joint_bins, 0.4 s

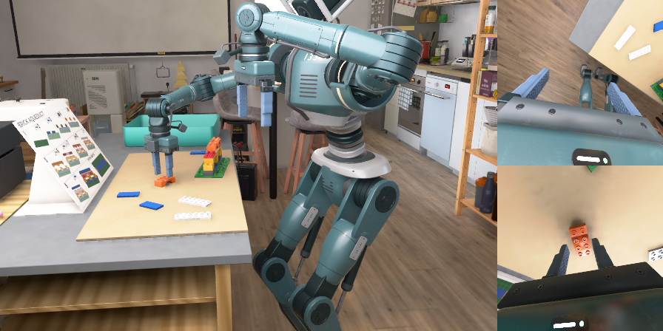R joints 70 42 -80 89 -104 86 16, 499 -216 49, -1 2 -100, -51 86 2, 44. L joints 113 60 -90 110 -72 104 -128, 402 272 302, 1 -1 -100, 0 -100 1, 110. Torso joints 387. Base. Camera 826 1175 487, -40 -87 -29, -91 42 -2

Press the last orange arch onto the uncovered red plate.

122 125 125 123 124 121 126 101 128 128 128 128 128 128 128 255 128 128 128 128
